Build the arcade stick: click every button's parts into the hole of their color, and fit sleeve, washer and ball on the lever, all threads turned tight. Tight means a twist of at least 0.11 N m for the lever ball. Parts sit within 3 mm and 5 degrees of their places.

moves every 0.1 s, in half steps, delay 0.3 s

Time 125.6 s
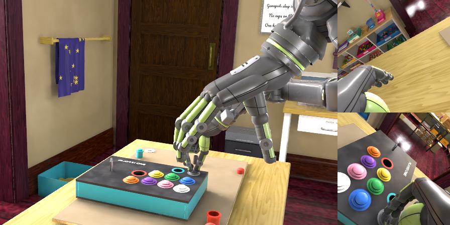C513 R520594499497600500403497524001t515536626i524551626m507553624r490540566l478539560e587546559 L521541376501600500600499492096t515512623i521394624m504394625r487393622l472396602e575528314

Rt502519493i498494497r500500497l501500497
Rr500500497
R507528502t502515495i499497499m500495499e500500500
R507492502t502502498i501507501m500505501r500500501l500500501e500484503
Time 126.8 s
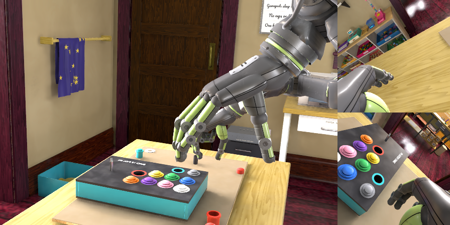C513 R534589514500600500401500516036t515521625i524572626m506573625r490540565l479539559e606541567 L521541376501600500600499492096t515512623i521394624m504394625r487393622l472396602e575528314

R572530562500488500500
R572536559500488500500
R563536551500488500500
R550536539500490500500
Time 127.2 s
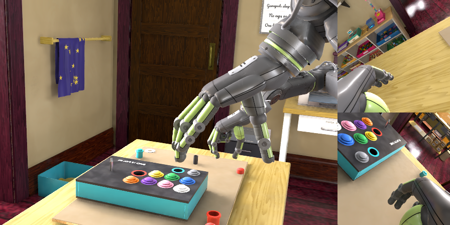C513 R549594529500600500400499507037t515521624i524573626m506573625r490540566l479539559e635536569 L521541376501600500600499492096t515512623i521394624m504394625r487393622l472396602e575528314

R532528523e535492486
R513512510
R501502502
hold
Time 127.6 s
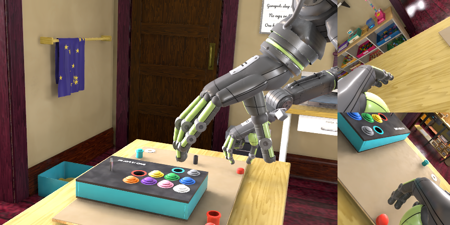C513 R562602539500600500400500499037t515521624i524573626m506573625r490540566l479539559e653530564 L521541376501600500600499492096t515512623i521394624m504394625r487393622l472396602e575528314

hold
hold
hold
R499498498
hold
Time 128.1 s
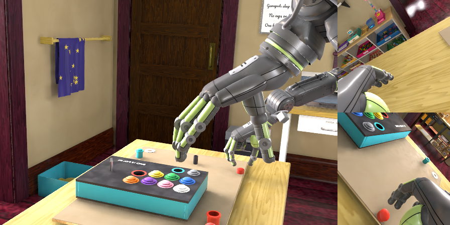C513 R562603539500600500400500499037t515521624i524573626m506573625r490540566l479539559e655530563 L521541376501600500600499492096t515512623i521394624m504394625r487393622l472396602e575528314

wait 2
R497516497t500505500i500494500m500495500
R495530494
R496528495t500505500i500494500m500495500
R499516498t500504500i500494500m500495500
R500506500t500503500i500494500m500495500
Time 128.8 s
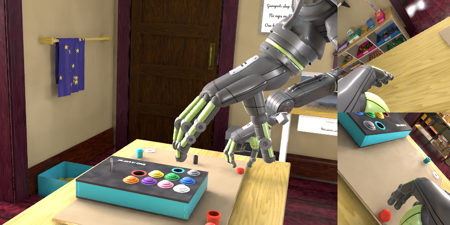C513 R562605539500600500400500499032t515523624i524570626m506571625r490540566l479539559e654530564 L521541376501600500600499492096t515512623i521394624m504394625r487393622l472396602e575528314

R500500500500498500500t500504500i500494500m500495500
Rt500504500i500493500m500495500
R502494499500500500500t500499500i499499499m500495500
R502476499m500495500
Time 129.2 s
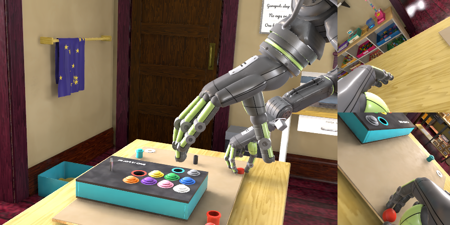C513 R562608539500600500400500498021t515528624i524563626m506564625r490540566l479539559e652531565 L521541376501600500600499492096t515512623i521394624m504394625r487393622l472396602e575528314

R495454494t500505499i499495499m500499499
R472450469500494500500t501512498i499492499m500499499r500501498l500500499
R444456442500490500500t501514497i499492498m500497498r500500497l501500497
R433464423500488500500i499492498r500500497
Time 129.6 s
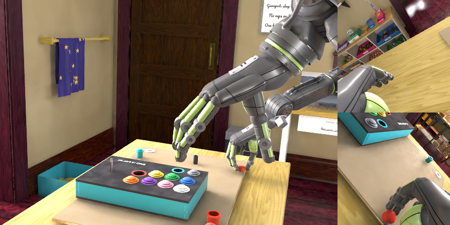C513 R562605539500600500400500498019t515526625i524561625m506559626r490540566l479539559e653531564 L521541376501600500600499492096t515512623i521394624m504394625r487393622l472396602e575528314

R438470416500488500500r500500497l501501497
R446476410500488500500m500496498r500500497
R451480406500488500500i498491497r500500497l500500498
R457484404500488500500r500500497l500500498e380524496
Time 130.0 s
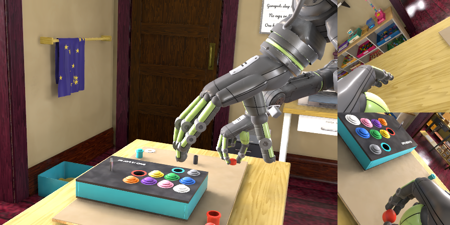C513 R550597526500600500400500491017t514528625i524560626m506560625r491540563l479539557e642534568 L521541376501600500600499492096t515512623i521394624m504394625r487393622l472396602e575528314

R460488401500490500500e375516484
R463492401501490502500t503512497r499501498l500501498e376516473
R467496400501488502500
R472500396500488500500
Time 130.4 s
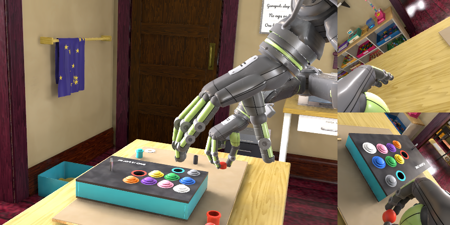C513 R540593506500600500402500483016t514528625i524559626m506560625r491540559l479540554e617540569 L521541376501600500600499492096t515512623i521394624m504394625r487393622l472396602e575528314

R476504395500488500500r500501498l500501499
R483510395500488500500
R490514397500488500500
R498518406500490500500t503513497i498491497r500502499l500500499
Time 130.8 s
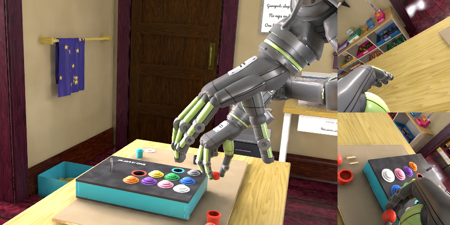C513 R533593484500600500403500475016t514528625i524560626m506560625r490541558l479541552e592544562 L520541376501600500600499492096t515512623i521394624m504394625r487393622l472396602e575528314

R502520421501490502500e439518439
R506518441i498490497e457512455
R508514462498496501500t504514496i498490496
R507508484
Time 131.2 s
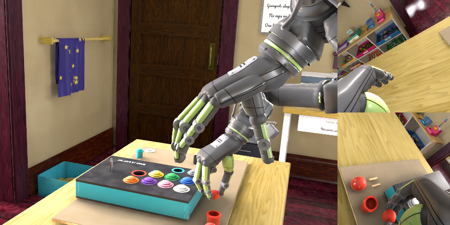C513 R531596462501600500406501467016t515528625i524560626m506560625r490542556l478542551e572549548 L520541376501600500600499492096t515512623i521394624m504394625r487393622l472396602e575528314

Rt503515496
Ri497489496
hold
R501498502t503515496
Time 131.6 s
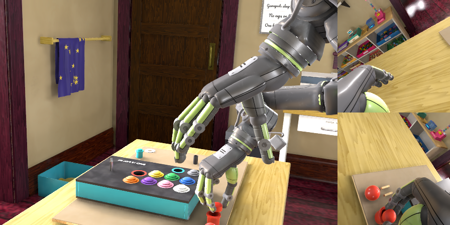C513 R532599455500600500407500464016t515528625i525560626m506560625r490543556l478542551e566552541 L520541376501600500600499492096t515512623i521394624m504394625r487393622l472396602e575528314

hold
R503498503i498488496
hold
hold
hold
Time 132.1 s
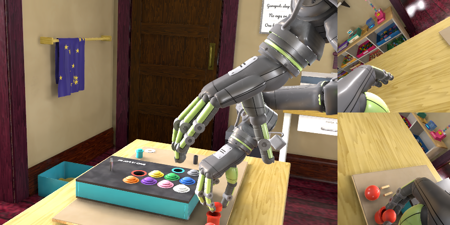C513 R531599455500600500407500464016t515528625i524560626m506560625r490543556l478542551e566552541 L520541376501600500600499492096t515512623i521394624m504394625r487393622l472396602e575528314

R496498498
R489498496
R492504496
R497510500
R501510502
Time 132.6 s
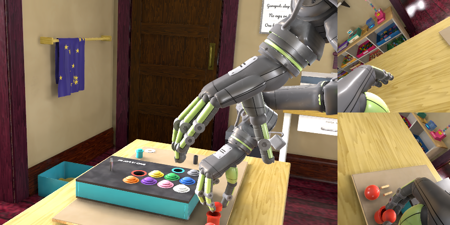C513 R531599455500600500407500464016t515528625i524560626m506560625r490543556l478542551e566552541 L520541376501600500600499492096t515512623i521394624m504394625r487393622l472396602e575528314

R501506502
R501504502
hold
R503500500
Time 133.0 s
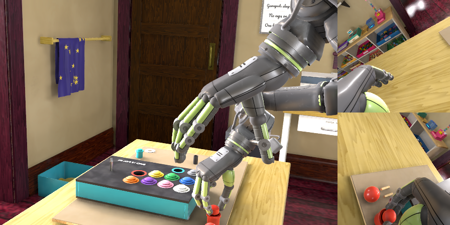C513 R530601454500600500407500464016t515528625i524560626m506560625r490543556l478542551e565553540 L520541376501600500600499492096t515512623i521394624m504394625r487393622l472396602e575528314

hold
hold
hold
Rt502508498i499493498m500498500
R501496502t500501500i500499500m500499500
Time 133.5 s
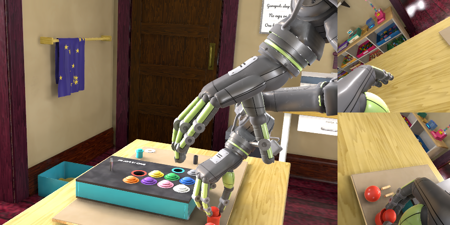C513 R530602454500600500407500464016t515528625i524560626m506560625r490543556l478542551e565553540 L520541376501600500600499492096t515512623i521394624m504394625r487393622l472396602e575528314

R501492502t500498500i500502500m500502500
R501490502t500496500i499504500m500504500
Rt500491500i499514499m500512500r500499502l500499501
R503498503t500491500i500514499m500512500r500497503l501497503
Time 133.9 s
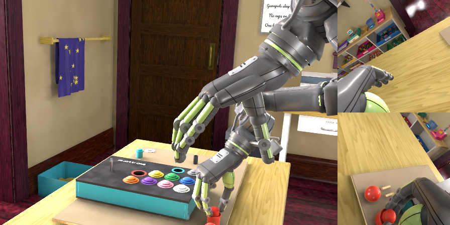C513 R530602454500600500407500464018t515527625i524561626m506560625r490543556l478542551e565553540 L520541376501600500600499492096t515512623i521394624m504394625r487393622l472396602e575528314

R505514503t500496500i500508499r500498506l501498505
R508528504r500499504
R505522503t500501500i500499500l500500502
Rr500500502l500501503
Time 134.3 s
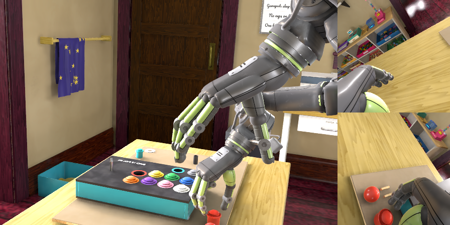C513 R530601455500600500407500464040t515519625i524574625m506572625r490541558l478539553e565553540 L520541376501600500600499492096t515512623i521394624m504394625r487393622l472396602e575528314

hold
Rr500500502l500500502
Rt500506500i500495500m500495500r500500503l501499502
hold
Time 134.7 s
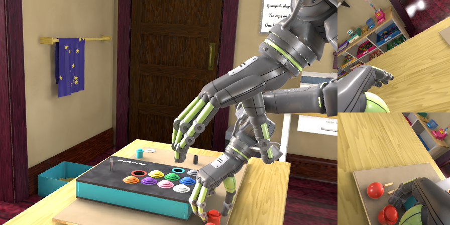C513 R530605455500600500407500464040t515519625i524574625m506574625r490540562l478540557e566555541 L520541376501600500600499492096t515512623i521394624m504394625r487393622l472396602e575528314

R501500502t500506500i500495500m500495500
Rt500505500i500495500m500495500
Rt500500499i500501500m500495500
Rt500504499i500499500m500499500
Rt501510498i499496499m500498499r500500499l500500499
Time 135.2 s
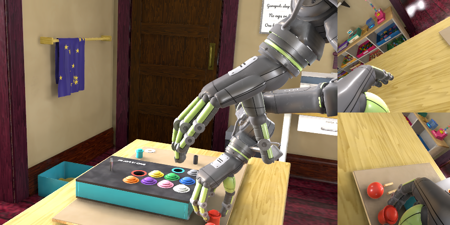C513 R530605455500600500407500464030t515524625i524570625m506569625r490540566l479539560e566555541 L520541376501600500600499492096t515512623i521394624m504394625r487393622l472396602e575528314

R503496500t501513497i499494499m500497498r500500497l500500497
R503488500m500496498l501500497
R503470500m500495498r500500497
R498452504t500510498i500494499r500500497l501501497
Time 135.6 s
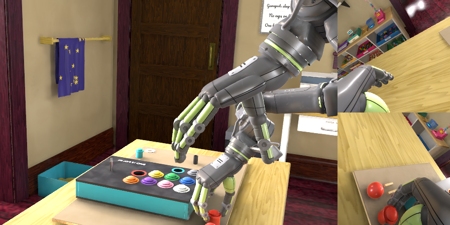C513 R530605455500600500407500464028t515525624i524569626m506568626r490540565l479539559e566555541 L520541376501600500600499492096t515512623i521394624m504394625r487393622l472396602e575528314

R481434518500510500500e495456507
R462424536500522500500r500500497l500500498
R444428549500526500500t501511498r500500497l500500498
R437442555500526500500l500500498
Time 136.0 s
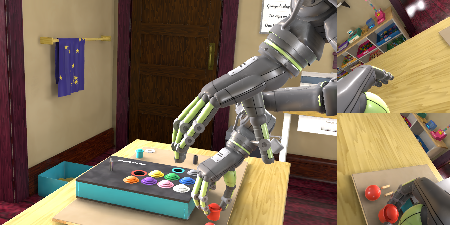C513 R530600455500600500407500464026t515527624i524569626m507567625r490540561l480539556e566553541 L520541376501600500600499492096t515512623i521394624m504394625r487393622l472396602e575528314

R429458561500526500500r499501498l500501498
R427472565500528500500
R423484567498528501500
R423494567500526503500i499494498r500501499l500501499e500492500
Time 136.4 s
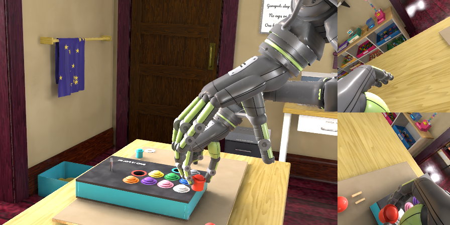C513 R519586464500600500402500481026t515527624i524568626m507567625r491540558l479540553e566544543 L520541376501600500600499492096t515512623i521394624m504394625r487393622l472396602e575528314

R423504567501526502500e496496495
R424512565500526500500t502513496i499493498m499494498r500502499e494504492
R432518559498524501500t502514496e492508491
R441524551501522502500t502515496i499492498e490512488
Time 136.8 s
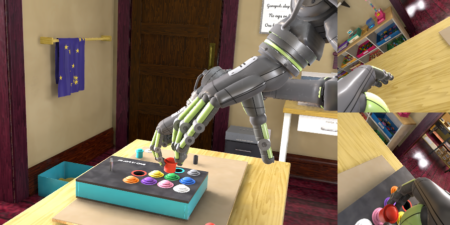C513 R502582478500600500400500501026t515527625i524568625m507567625r490541557l479541552e567542544 L520541376501600500600499492096t515512623i521394624m504394625r487393622l472396602e575528314

R458518537501518502500e490508488
R475514523501510502500e492506491
R489506512500504503500e497502497
hold
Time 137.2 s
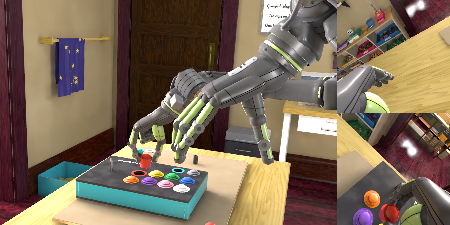C513 R487586491501600500402501519024t515527624i524568625m506566624r490543556l478541551e565543542 L520542376501600500600499492096t515512623i521394624m504394625r487393622l472396602e575528314

hold
hold
hold
hold
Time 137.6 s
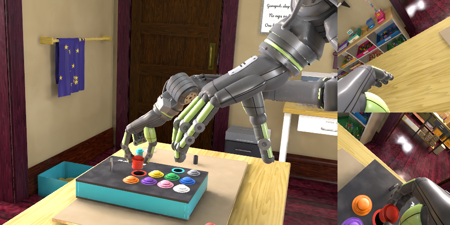C513 R483588494500600500403500524024t515527624i524568625m506566624r490543556l478541551e565543541 L520541376501600500600499492096t515512623i521394624m504394625r487393622l472396602e575528314

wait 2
R504496502493500495500
R508498504488500489500
R507508505491500492500
R504516505
R503520500
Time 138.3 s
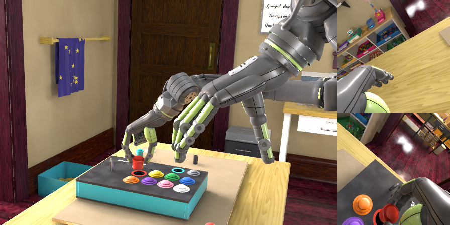C513 R484588494501600498403501524024t515527624i524568625m506566624r490543556l478541551e565544542 L520541376501600500600499492096t515512623i521394624m504394625r487393622l472396602e575528314

R503520500
R502516499
R501510502
R503508500t502513497i498491498
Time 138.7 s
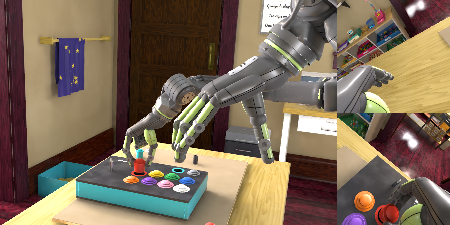C513 R484592495505600494403506523024t515527624i524568625m506566624r490543556l478541551e566545542 L520541376501600500600499492096t515512623i521394624m504394625r487393622l472396602e575528314

hold
hold
hold
R503496500t501509498i499492499m501497500
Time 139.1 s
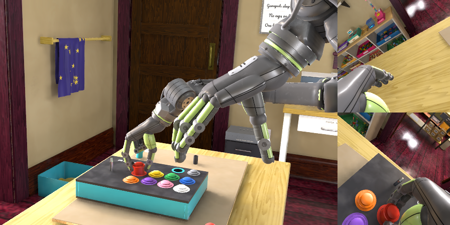C513 R484594495505600494403506523022t515529624i524568625m506565624r490543556l478541551e566546542 L520541376501600500600499492096t515512623i521394624m504394625r487393622l472396602e575528314

R503492500t500503500i500497500m500499500
R503486500t500499500i500501500m500501500
R503480500t500498499i500503499m499503499
R503484500t500498499
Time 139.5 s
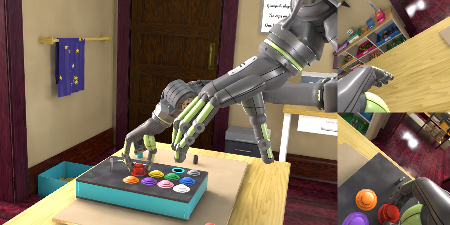C513 R484595495505600494403506523023t515529624i524568625m506566624r490543556l478541551e566547542 L520541376501600500600499492096t515512623i521394624m504394625r487393622l472396602e575528314

Ri500502500m500502500
Rm500500501
Rt501498501i500499501m501501501r500498504l500500503
Rt501503501i500495500m501497501r500497510l501498509
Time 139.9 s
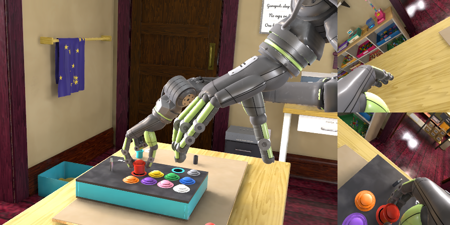C513 R485592495505600494403506523029t514526624i524571625m505568624r490543556l478541551e566545542 L521541376501600500600499492096t515512623i521394624m504394625r487393622l472396602e575528314

R500498497507500505500i500494500m501496501
R499500496510500510500t500505500i500493500m500495500
R500500497509500508500t500500499i500494500m500494500
Ri500494500m500494500
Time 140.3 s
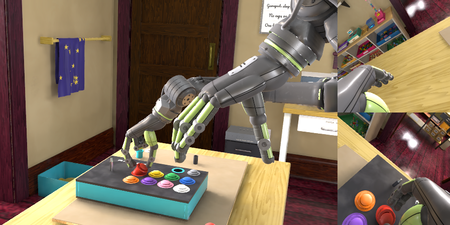C513 R484592495505600494403506523029t515525624i524570626m506569625r490541561l479540555e566545542 L520541376501600500600499492096t515512623i521394624m504394625r487393622l472396602e575528314

Ri500494500m500495500
Rt501501500i499494500m500494500
Rt501501500i499493499m500499499
R503502500t501501500m500500499
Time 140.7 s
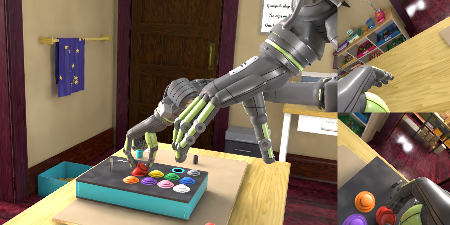C513 R484592494500600500403500523022t514525624i524562626m506561626r490540566l479539560e565546541 L521541376501600500600499492096t515512623i521394624m504394625r487393622l472396602e575528314

R503508500t501506499i500497499m500497498l500500499
R503514500t501510499i499497499m500495499r500501498l500500498
R503526500t501510498r500500497l500500497
R504536502r500500497
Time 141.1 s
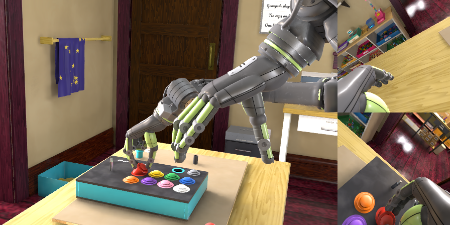C513 R484592494500600500403500524020t514523624i524557626m506559625r490540566l479539560e565546541 L520541376501600500600499492096t515512623i521394624m504394625r487393622l472396602e575528314

R504546502i500497499r500500497l500500498
R504554502r500501498l500501498
R506554501
Rr500501499
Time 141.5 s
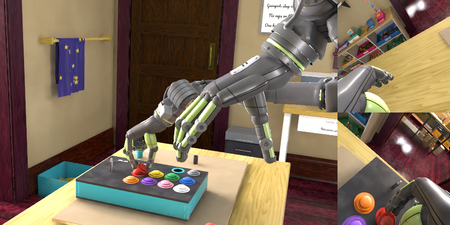C513 R483592494498600500403498524019t514522624i523555625m506558624r490540563l479539557e565546541 L521541376501600500600499492096t515512623i521394624m504394625r487393622l472396602e575528314

hold
hold
hold
hold
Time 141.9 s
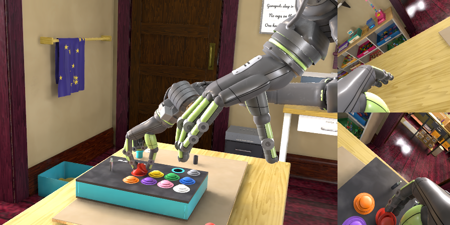C513 R483593494497600500403497524021t514520624i524554625m506558624r490541561l478540555e565547541 L522541376501600500600499492096t515512623i521394624m504394625r487393622l472396602e575528314

hold
R507522502t501507499i500499499m500498500
R507496502t500501500i500499500m500499500e498486501
R506492501t500499500i500499500m500499499
hold
R506494501
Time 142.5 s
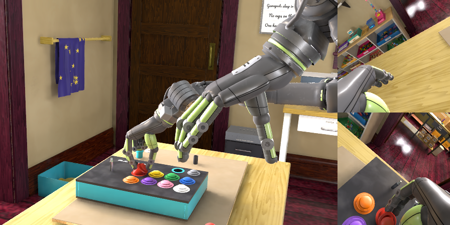C513 R484593494498600500403498524021t514521624i524555625m507559624r490541561l478540555e565547541 L521541376501600500600499492096t515512623i521394624m504394625r487393622l472396602e575528314

hold
Rt500503500
Rt500506500i499498499
hold
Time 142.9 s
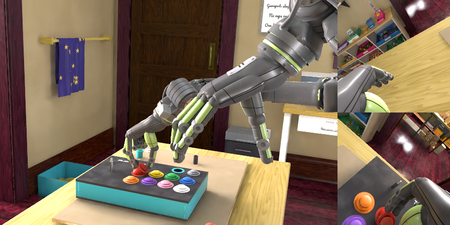C513 R484592494500600500403500523021t514520624i524555625m506558623r490541561l478540555e565545542 L520541376501600500600499492096t515512623i521394624m504394625r487393622l472396602e575528314

hold
R502500499t501502500i500496500m500498502r500499505l500499505
R502502499
Rt501504500i499500500m500502501
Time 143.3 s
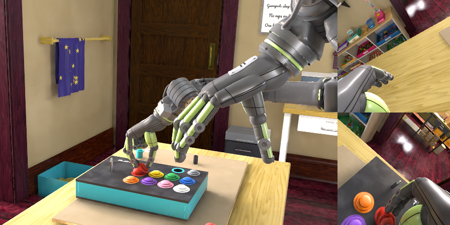C513 R484592495500600500403500524017t514524624i524555625m506558623r490541561l478540555e565545542 L520541376501600500600499492096t515512623i521394624m504394625r487393622l472396602e575528314

R504504499t501509499i499499499m500501499l501500500
R504510499t502510498i499498498m500499498r500500498l501500498
R503518500t501508498i499496498r500500497l501500497
R501530502r500500497
